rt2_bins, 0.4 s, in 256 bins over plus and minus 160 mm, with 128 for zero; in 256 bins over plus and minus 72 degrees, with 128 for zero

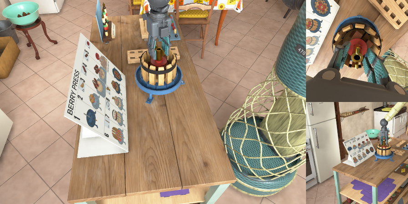R 666 -250 202, -1 0 -100, -99 -13 1, 49. Base. Camera 908 414 726, -19 -61 -77, -95 32 -1

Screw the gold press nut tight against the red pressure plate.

0 129 128 133 128 128 128 72 128 128 128
